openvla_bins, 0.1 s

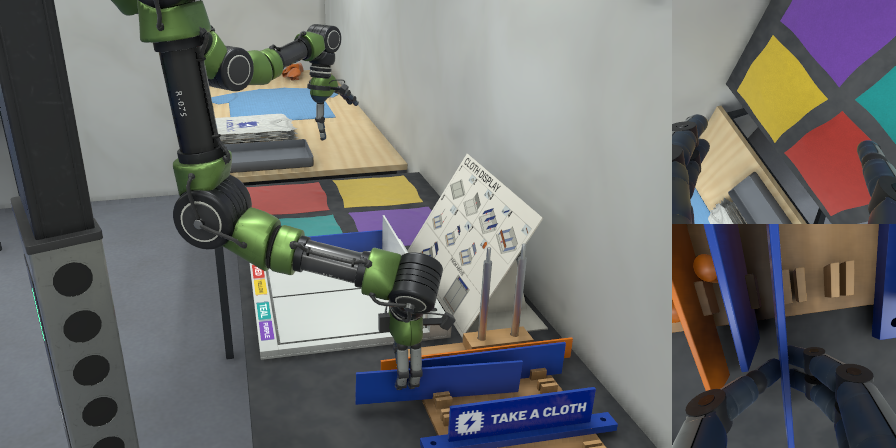R 122 275 1180, 3 93 36, 13 35 -93, 0, tips 0 -9 144, 12 7 147, -12 7 146. L 5 -307 1917, 35 63 69, -57 73 -38, 126, tips 0 75 145, 12 -74 147, -12 -74 147. Base. Camera 795, -2 -91 -41

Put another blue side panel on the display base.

129 127 128 128 128 128 0 128 128 128 128 128 128 128 128 128 128 128 128 128 128 128 255 128 128 128 128 128 128 128 128 128 128 128 128
